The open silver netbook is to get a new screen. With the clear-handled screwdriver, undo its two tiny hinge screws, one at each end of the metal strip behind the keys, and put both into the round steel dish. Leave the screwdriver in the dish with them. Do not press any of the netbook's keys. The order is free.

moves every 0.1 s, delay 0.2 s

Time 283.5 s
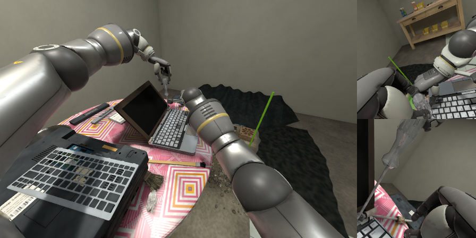C538 R503577388487590541503459591007t513525605i513553606m506537562r492534555l482533550e539559277 L484547383513595473402509484007t515475604i514449605m505462552r491464547l482465543e437517320

hold
L500502500
L500503500501499500500
L499503500500493500500
L499503501500485500500
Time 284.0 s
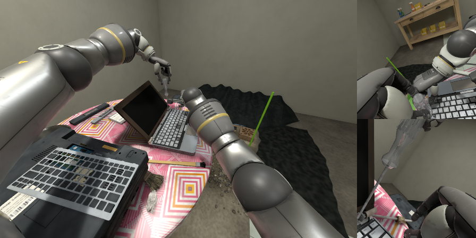C538 R503577388487590541503459591007t513525605i513553606m506537562r492534555l482533550e539559277 L484547383513595473402509485007t515475604i514449605m505462552r491464547l482465543e436517320

L499503501500481500500
L498503500499480499500
L499503500499480499500
L499504500500480499500
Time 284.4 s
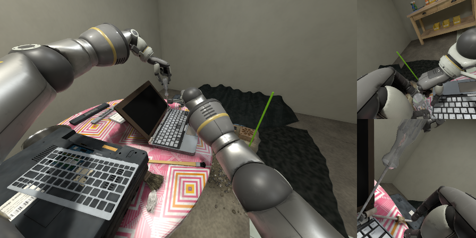C538 R503577388487590541503459591007t513525605i513553606m506537562r492534555l482533550e539559277 L484547384518595476407509464007t514475604i514449605m505462552r491464547l482465543e423516316

L499504500500480499500
L498504499499481499500
L499504499499481499500
L499504500499480499500
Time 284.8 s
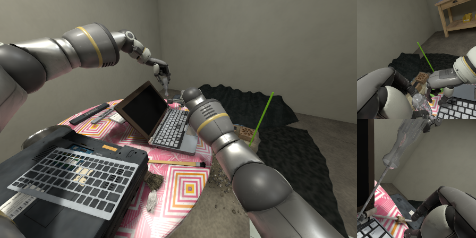C538 R503577388487590541503459591007t513525605i513553606m506537562r492534555l482533550e539559277 L484547384526595482422510438007t512475604i515449605m505462552r491464547l482465543e413514312

L499504500499480499500
L500504499500480499500
L500504499500480500500t505483494
L499504499499480499500
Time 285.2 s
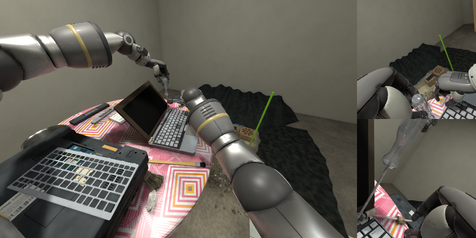C538 R503577388487590541503459591007t513525605i513553606m506537562r492534555l482533550e539559277 L483547384532594489443510418007t511475604i515449605m505462552r491464547l482465543e407511308

L499504500499480499500
L499504500500480499500t507483495
L500504499500480499500
L500504499499480499500
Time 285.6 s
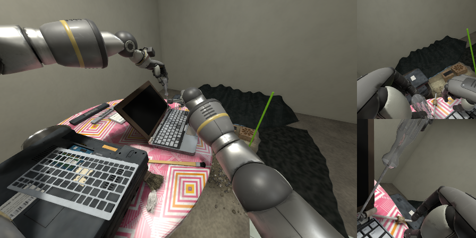C538 R503577388487590541503459591007t513525605i513553606m506537562r492534555l482533550e539559277 L483547384535594499470510405007t510475603i515449605m505462552r491464547l482465543e405506305

L500504499499480499500t509483495
L501504499499480500500
L500504499499480500500
L500505499500480499500
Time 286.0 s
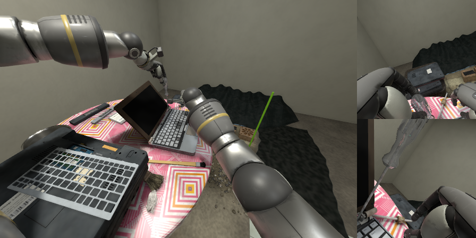C538 R503577388487590541503459591007t513525605i513553606m506537562r492534555l482533550e539559277 L483547383535593509499510400007t510475604i515449605m505462552r491464547l482465543e407502305

L500505499500480499500
L500505500499479499500t510482494
L501505500499479499500
L501505499499480500500
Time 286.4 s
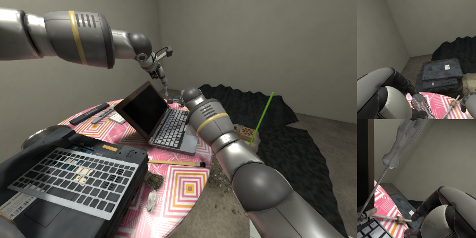C538 R503577388487590541503459591007t513525605i513553606m506537562r492534555l482533550e539559277 L483547383532593518528509404007t511475604i515449605m505462552r491464547l482465543e412499307

L500505499499480500500
L500505500499480499500
L501505500499480499500
L501505499499480500500
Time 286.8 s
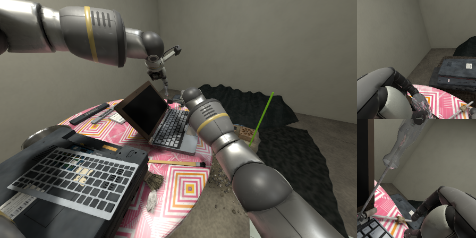C538 R503577388487590541503459591007t513525605i513553606m506537562r492534555l482533550e539559277 L483547383527593526555507417007t512475604i515449605m505462552r491464547l482465543e419496309

L501505499500480500500
L501505500500479499500
L501505500499479499500
L501505500499480499500
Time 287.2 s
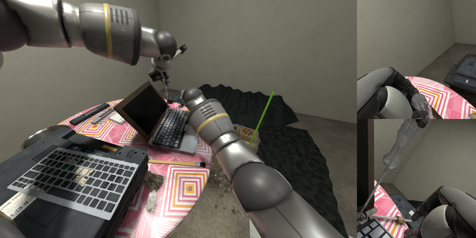C538 R503577388487590541503459591007t513525605i513553606m506537562r492534555l482533550e539559277 L483547383520592533577506436007t512475604i515449605m505462552r491464547l482465543e428494312

L501505500499480499500t510482494
L501505500499480500500
L501505500499480500500
L501505500499480499500
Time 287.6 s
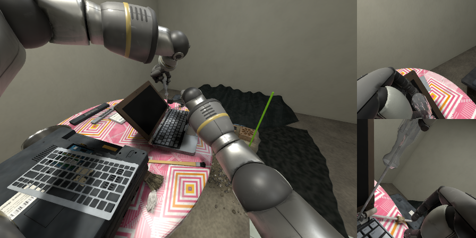C538 R503577388487590541503459591007t513525605i513553606m506537562r492534555l482533550e539559277 L483547383511593536592504462007t513475604i515449605m505462552r491464547l482465543e438494314

L501505500499486499500
hold
hold
hold
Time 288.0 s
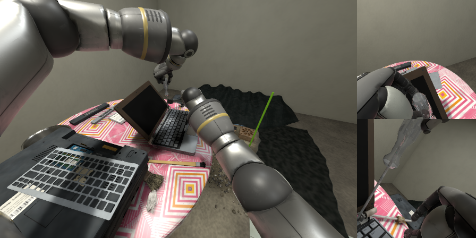C538 R503577388487590541503459591007t513525605i513553606m506537562r492534555l482533550e539559277 L483547383503593537599503483007t514475604i515449605m505462552r491464547l482465543e442499317

Le496515504
hold
hold
hold
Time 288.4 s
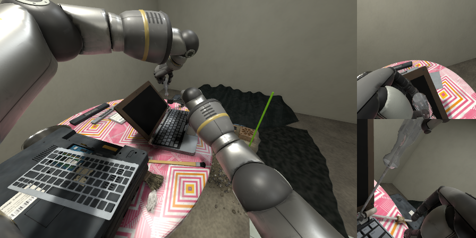C538 R504578389487590541503459591007t513525605i513553606m506537562r492534555l482533550e538559277 L483548383503593537599503483007t514475604i515449605m505462552r491464547l482465543e441503318

hold
hold
L500505501
hold
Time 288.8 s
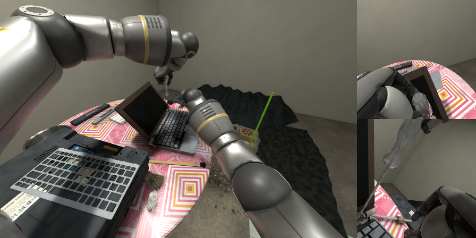C538 R504578388487590541503459591007t513525605i513553606m506537562r492534555l482533550e538559277 L484549383503593537599503483007t515475604i515449605m505462552r491464547l482465543e441503318

hold
hold
L500504501
L499504501500501500500
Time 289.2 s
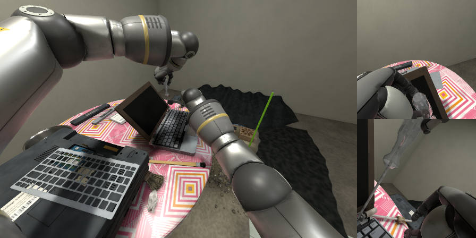C538 R504578388487590541503459591007t513525605i513553606m506537562r492534555l482533550e538559277 L483549383503593537599503483007t515475604i515449605m505462552r491464547l482465543e441503318

L499503501500508500500
L499503501500516501500
L499503501500519501500
L499503501500519501500
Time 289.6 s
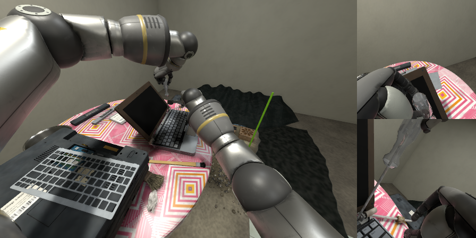C538 R504578388487590541503459591007t513525605i513553606m506537562r492534555l482533550e538559277 L483548383506593537597504475007t515475604i515449605m505462552r491464547l482465543e437503317

L499502501500519501500
L499502501500519500500
L499502501501519500500
L499502501501519501500t506483494
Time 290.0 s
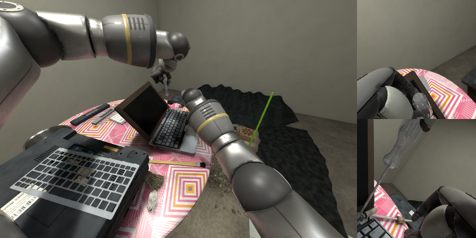C538 R504578388487590541503459591007t513525605i513553606m506537562r492534555l482533550e538559277 L483548383515593534585505448007t515475604i515449605m505462552r491464547l482465543e428502315

L499502501500519501500
L500502501500519500500
L500502501500520500500
L499502501501520501500
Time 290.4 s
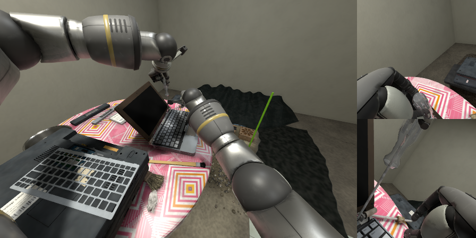C538 R504578388487590541503459591007t513525605i513553606m506537562r492534555l482533550e538559277 L483548384523593529566507425007t515475604i515449605m505462552r491464547l482465543e419503312

L499502501501519501500
L500502501500519500500
L500501501500520500500
L500501501500520501500
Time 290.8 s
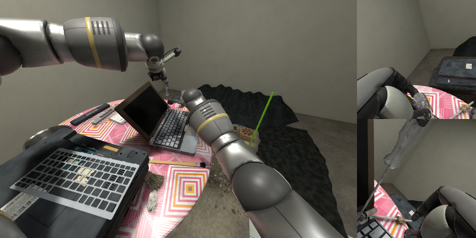C538 R504578388487590541503459591007t513525605i513553606m506537562r492534555l482533550e538559277 L483548384530593522542508409007t517475604i515449605m505462552r491464547l482465543e412505309

L500502501500519501500t502482495
L500501501501519500500
L500501501500519500500t498482494i501515494
L500501501500519501500
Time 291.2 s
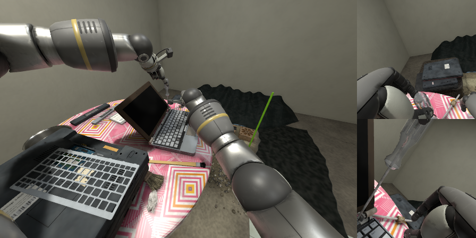C538 R504578388487590541503459591007t513525605i513553606m506537562r492534555l482533550e538559277 L483549384533593513513509401007t520476604i514450605m505462552r491464547l482465543e407507307

L501501501500519501500
L500501501500520500500t497482494i503515495
L500501501501520500500
L500502501501519501500
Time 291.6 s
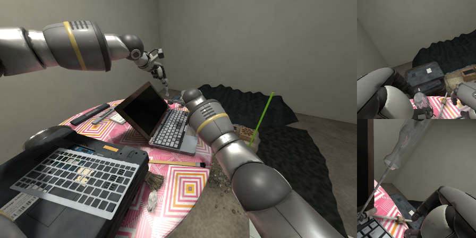C538 R504578388487590541503459591007t513525605i513553606m506537562r492534555l482533550e538559277 L484548384535594503483509402007t520475604i513450605m505462552r491464547l482465543e405509306

L500502501500519501500t498483494i502517494
L501501501500519501500
L501502501500520501500
L501502500500520502500
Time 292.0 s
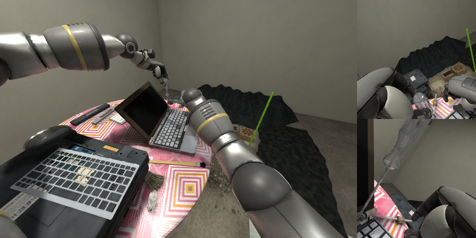C538 R504578388487590541503459591007t513525605i513553606m506537562r492534555l482533550e538559277 L483548384534594494456510411007t517475604i513449605m505462552r491464547l482465543e406512308

L501502500500519502500
L501501500500519501500
L501501501500520501500t498483494i503517493
L501501501501520501500
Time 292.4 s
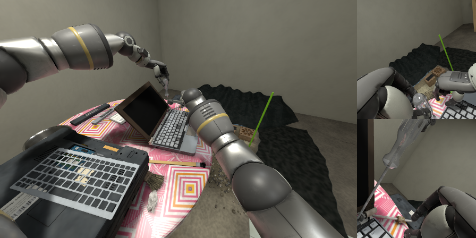C538 R504578388487590541503459591007t513525605i513553606m506537562r492534555l482533550e538559277 L484548384529594485432510428007t517475604i513449605m505462552r491464547l482465543e411515311

L501501500501520501500
L501501500500519502500
L502501500500519502500
L501501500500519501500
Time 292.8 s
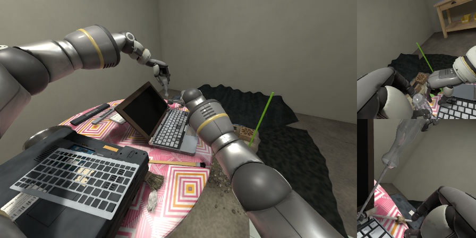C538 R504578388487590541503459591007t513525605i513553606m506537562r492534555l482533550e538559277 L484548384523595478413510452007t515476604i513449605m505462552r491464547l482465543e420517316

L501501501501519501500
L501501500501518501500
L501501500500511501500
hold
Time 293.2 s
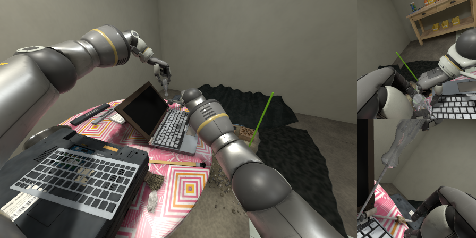C538 R504578388487590541503459591007t513525605i513553606m506537562r492534555l482533550e538559277 L484548384514595474403509479007t515476604i513449605m505462552r491464547l482465543e435517320

hold
hold
hold
L501502500t499482494
L501502500500498500500
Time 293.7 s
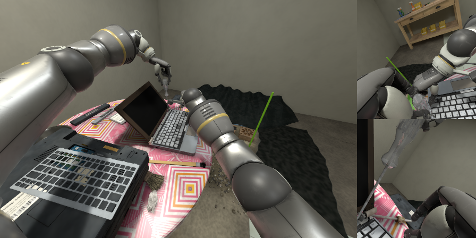C538 R504578388487590541503459591007t513525605i513553606m506537562r492534555l482533550e538559277 L484548384512595473401508485007t515476604i513449605m505462552r491464547l482465543e438517320

L500503500500491500500
L498503500500484499500
L498503500499480499500
L499504500499480499500
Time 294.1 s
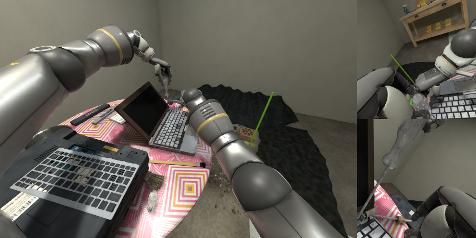C538 R504578388487590541503459591007t513525605i513553606m506537562r492534555l482533550e538559277 L484548384516595475404509473007t514475604i513449605m505462552r491464547l482465543e429517319

L499504500499480499500
L498504500499480499500
L499504500500480499500
L500504500500480499500
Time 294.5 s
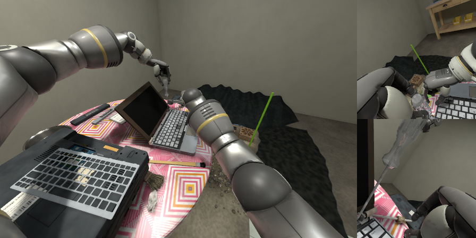C538 R504578388487590541503459591007t513525605i513553606m506537562r492534555l482533550e538559277 L484548384524595479417509445007t512475604i513449605m505462552r491464547l482465543e417516314

L499504499499481499500
L499504499499481499500
L499504500499480499500
L500504500499480500500
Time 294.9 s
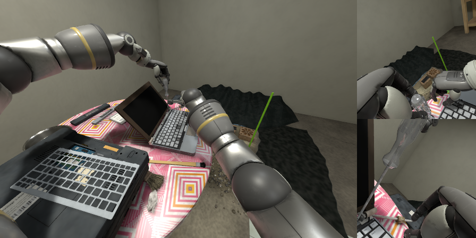C538 R504578388487590541503459591007t513525605i513553606m506537562r492534555l482533550e538559277 L484548384531594487436510424007t510475604i513449605m505462552r491464547l482465543e409513310

L500504499500480500500t505483494
L500504499500480499500
L499505499499480499500t507483495
L499505499499480499500
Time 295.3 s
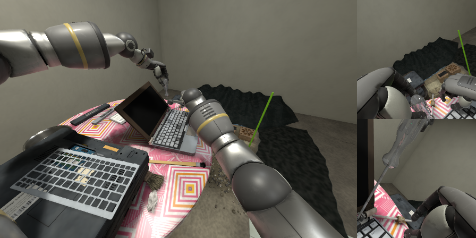C538 R504578388487590541503459591007t513525605i513553606m506537562r492534555l482533550e538559277 L484548384534594496462510408007t509475604i513449605m505462552r491464547l482465543e406509307

L500505499499480499500
L500505500499480499500
L500505500499480499500t508483495
L500504499499480500500
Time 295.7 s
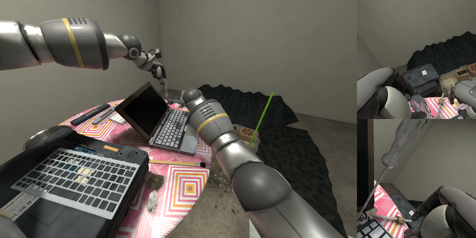C538 R504578389487590541503459591007t513525605i513553606m506537562r492534555l482533550e538559277 L483548384536593506490510401007t509475604i513449605m505462552r491464547l482465543e406504306

L500504499499480500500
L501505499500480499500t509482495i503517494
L500505499500480499500
L500505500499480500500
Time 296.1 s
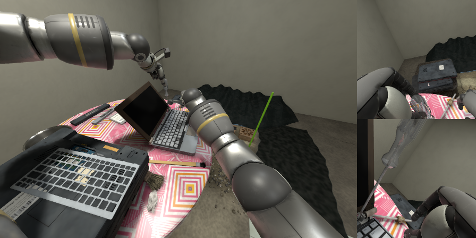C538 R504578388487590541503459591007t513525605i513553606m506537562r492534555l482533550e538559277 L484548384534593515519509402007t509475604i513449605m505462552r491464547l482465543e410501307

L501505500499480500500
L501505499499480499500t510484495i501518493
L500505499499480499500
L500505500499479499500
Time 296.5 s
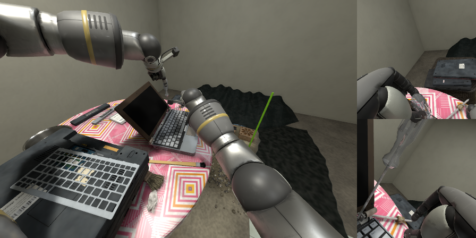C538 R504578388487590541503459591007t513525605i513553606m506537562r492534555l482533550e538559277 L483548383529593524547508412006t509474604i514448606m505462552r491464547l482465543e416498309

L501505500499479500500t511483494
L501505499499480500500
L501505499499480499500
L501505500499480499500
